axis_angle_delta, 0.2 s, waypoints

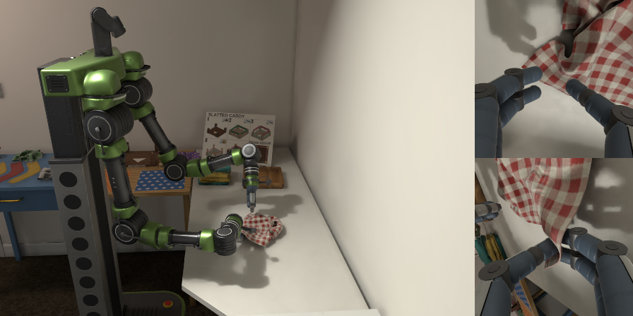R 498 -122 61, 20 72 -67, -18 -64 -74, 0, tips 0 -3 141, 12 5 144, -12 5 144. L 565 70 62, 0 -3 -100, -3 -100 3, 25, tips 0 21 146, 12 -20 147, -12 -21 146. Base. Camera 427 -1431 914, 5 92 -38, 100 -5 0

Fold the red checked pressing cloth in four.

right position: 0.0 0.0 0.0; thumb: 0.0 1.7 -1.0; index: 0.0 -1.4 -0.8; middle: 0.0 -1.4 -0.7
left position: -0.1 0.4 -1.9; rotation: 0.32 0.10 -0.94 1.3; gripper: 2.5; thumb: 0.0 0.0 0.0; index: 0.0 0.0 0.0; middle: 0.0 0.0 0.0
base: 0.0 0.0 0.0
